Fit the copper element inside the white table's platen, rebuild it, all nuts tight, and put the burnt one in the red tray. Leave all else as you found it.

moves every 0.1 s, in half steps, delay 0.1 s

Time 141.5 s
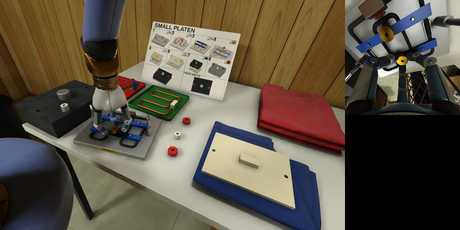C537 R462593352500600500534500406020t500483647i514510647m484509647e489468305

Rt500499500i501500500m499501500
Rt500498499i502500499m499501499
Rt500497500i502501500m500500499
Rt500494500i506503500m497502499
Ri505502500m496502499
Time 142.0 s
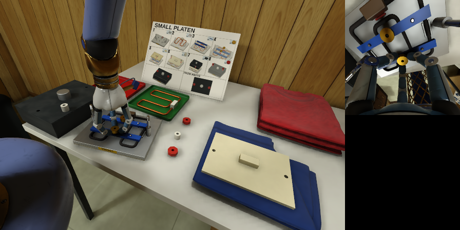C537 R462592352500600500534500406025t500480646i516511647m481511647e489468305

hold
Rm499501500
R499500498500508500500
R499500498500548500500
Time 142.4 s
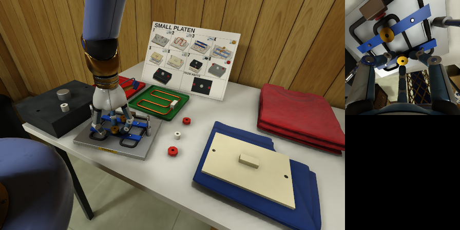C537 R462592352500600500534500406034t500475647i521513647m478513646e489468305

R500500500500592500500
R500500500500612500500
R500498500501616502500
R500498500501616502500
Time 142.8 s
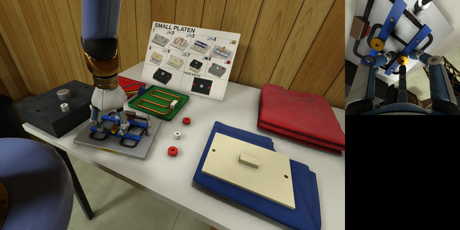C537 R462593352500600500478500402034t500475647i521513647m478513646e484464307

R500500500500616500500
R500500500500616500500
R500498500500616500500
R500498500500616500500
